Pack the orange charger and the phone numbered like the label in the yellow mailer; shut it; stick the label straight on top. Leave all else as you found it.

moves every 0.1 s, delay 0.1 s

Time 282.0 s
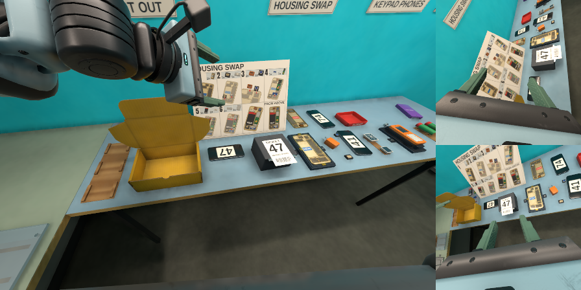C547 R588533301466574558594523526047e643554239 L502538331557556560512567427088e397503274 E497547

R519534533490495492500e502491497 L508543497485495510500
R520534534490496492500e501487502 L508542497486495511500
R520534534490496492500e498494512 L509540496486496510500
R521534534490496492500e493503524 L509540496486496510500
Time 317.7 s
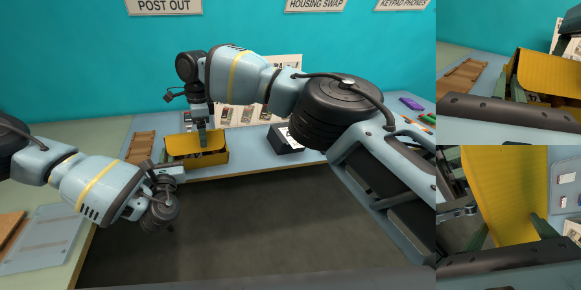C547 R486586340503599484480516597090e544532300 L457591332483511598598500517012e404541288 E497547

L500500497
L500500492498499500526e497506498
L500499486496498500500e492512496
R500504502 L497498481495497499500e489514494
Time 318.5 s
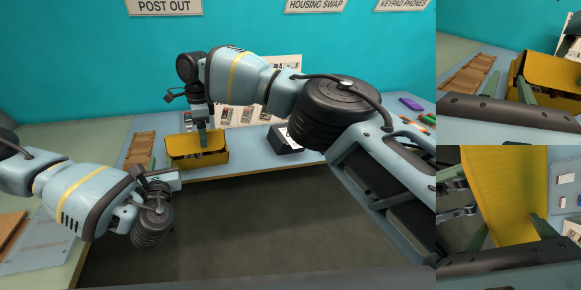C547 R485587341503599485480515597084e543533300 L452589321475526593596500526038e394544283 E497547

R499509506505501501500 L480493503485496496500e473482483
R500510503507501501492 L486495509484498496500e478481484
R501511500506500501500 L492496514483500496492e483482486
R502511496504500501500 L495497517482501495500e485485487
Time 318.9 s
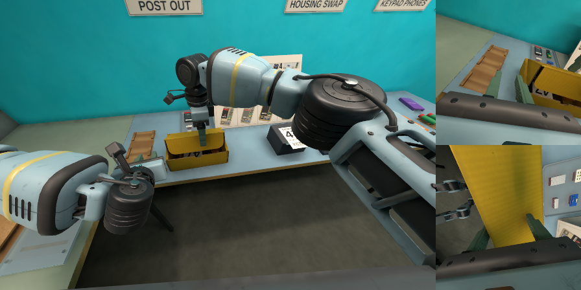C547 R485589343501600495480505598072e548533301 L444586323473548583595501531024e384537275 E497547

R503512493 L496497517482502495492e489487489
R503511491498500499511 L496497517483502495500e491487491
R503512489495500499500 L499498516483502495494
R503512489494500499519 L501497517482502495500
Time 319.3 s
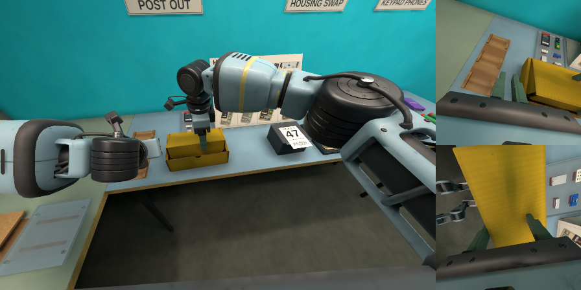C547 R486591340500600498480502598083e552533301 L443584330479571568596502528008e381531272 E497547

R502512492 L504499518482502495497
R502511495497500499503e500504500 L507500518483502495500
R501509496e498503500 L509500517483502495500
R501507498e498503500 L509500517482502495500
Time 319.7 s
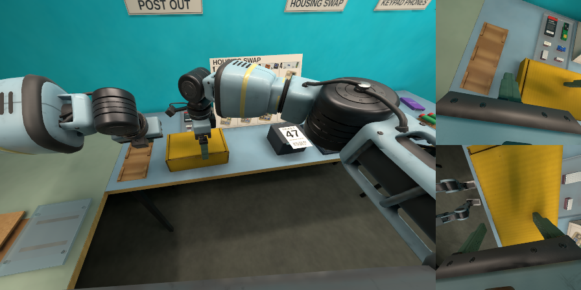C547 R486595337501600494480506598100e552535301 L445584337487587547597502525000e385529275 E497547

R501506498e499502500 L510500517482502495500
L509500518483502496500
L508500517484501496500
L508500514485501496500
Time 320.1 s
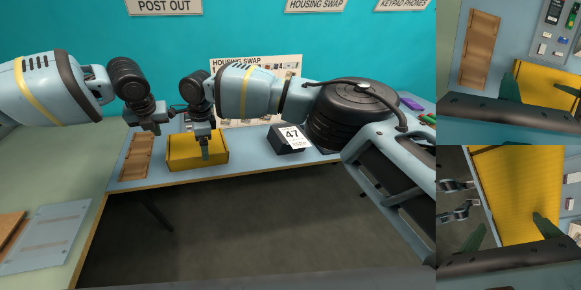C547 R486596337501600495480505598100e553535301 L449583345494597522598501521000e396530283 E497547

L506500511489501497500
L504500508493501498500
hold
L500500501
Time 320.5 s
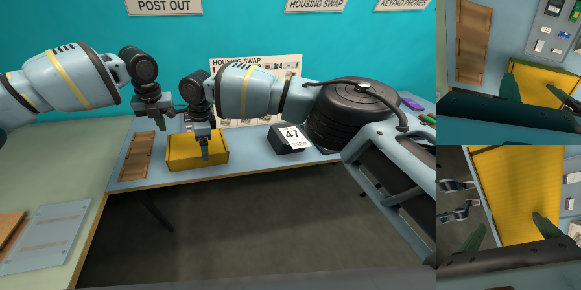C547 R486596337501600495480505598100e553534301 L451583349499600507598500520000e402531286 E497547

L500500501500500500500
L500500501
hold
hold
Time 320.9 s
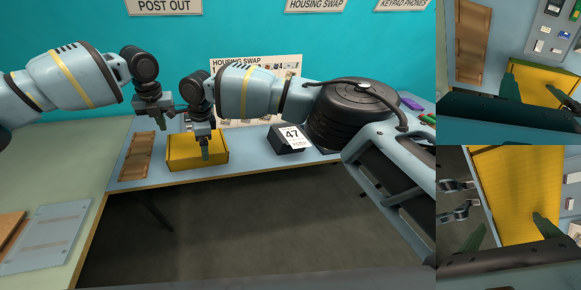C547 R486596337501600495480505598100e553534301 L451583350499600507598500520000e402531286 E497547

R502501498
R505496498498500499492
R513488499500501500500
R520481500504501501500
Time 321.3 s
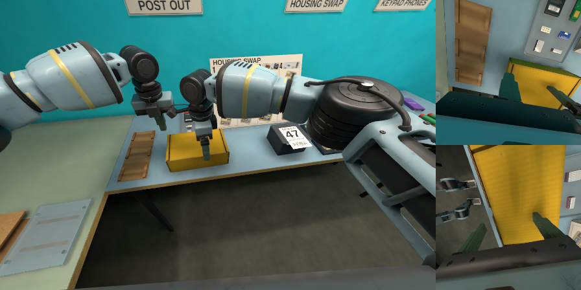C547 R489593336501600495480505598092e556533301 L451583349499600507598500520000e403531286 E497547

R530481500509500502492
R539484499514500502500e555482496
R546486498516500503492e560480490
R548487497517500503500e562486485
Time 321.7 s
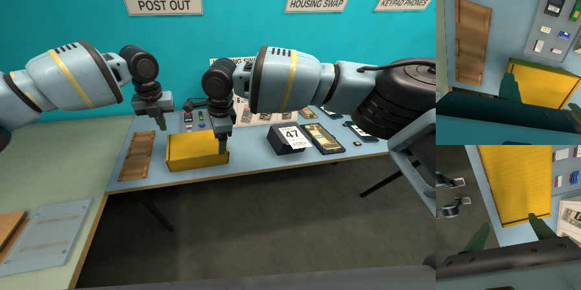C547 R505585336497599514481485597076e578525299 L451583349499600507598500520000e402531286 E497547

R548488497518500503492e560492481
R547488497518500504500e558493476
R548491497517500504492
R548494497517500503500
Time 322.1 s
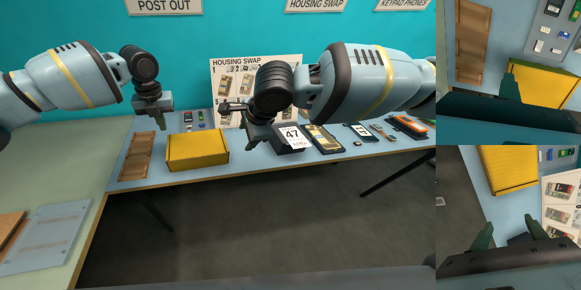C547 R527580335491591541482458589060e605523289 L451583349499600507598500520000e402531286 E497547

R547497498518500503492
R547502498518500503500
R547505498518500503492e546518457
R546506498518500503500
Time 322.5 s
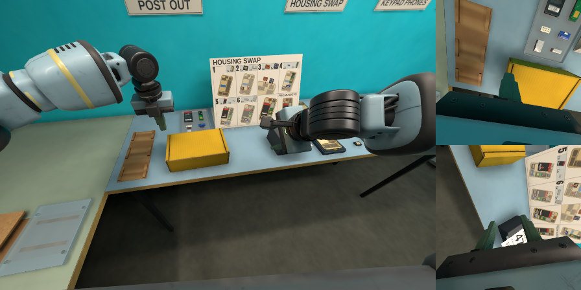C547 R548581334487576564485434574044e627529272 L451583349499600507598500520000e402531286 E497547

R546506497518500504492
R546506497518501504500
R543507498518501503500
R538509499518500503500
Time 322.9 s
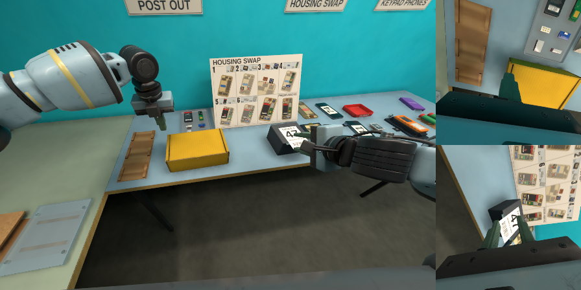C547 R568584333484555582490416554036e642540249 L451583350499600507598500520000e402531286 E497547

R529512501516500503500
R520514502513500502500
R510512502510500501500
R502509501506500501500
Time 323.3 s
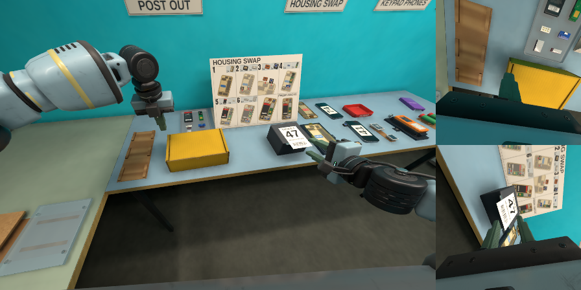C547 R577589333482537591493407536036e645544238 L451583349499600507598500520000e402531286 E497547

R500505501
R500501501501500500500
hold
hold
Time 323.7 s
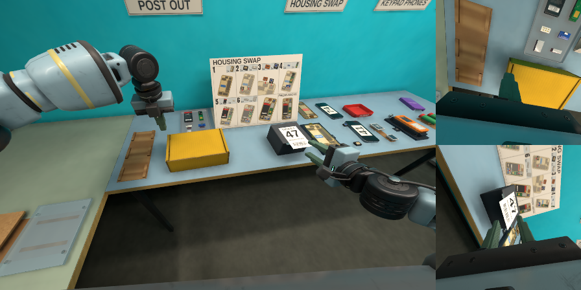C547 R577590333481534592493406534036e645545239 L451583350499600507598500520000e402531286 E497547

R499502502
R498505504
R498506507
R497505510
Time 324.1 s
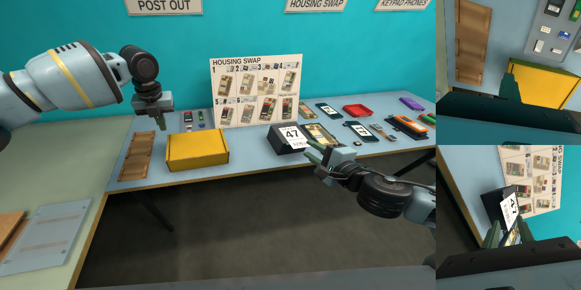C547 R576592335481534592493406534036e644545241 L451583349499600507598500520000e402531286 E497547

R497502512
R498500513
R498499510e497497510
R499499506500500500492
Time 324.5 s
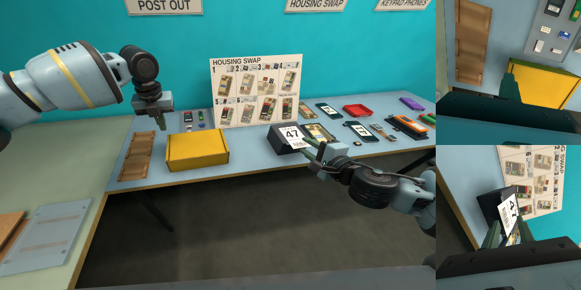C547 R575593340481534592493406534036e643546245 L451583349499600507598500520000e402531286 E497547

R499500505
hold
R500501501500500500492
hold
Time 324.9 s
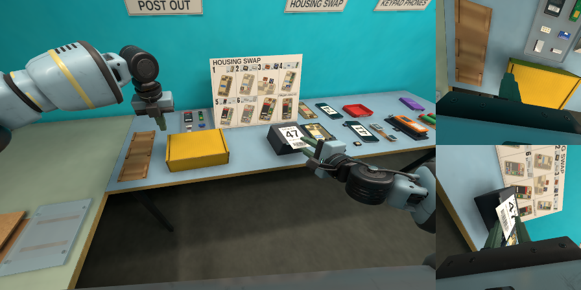C547 R575593341481534592493406534020e642545247 L451583350499600507598500520000e402531286 E497547

R500500501500500500492
hold
R500500500500500500495
hold
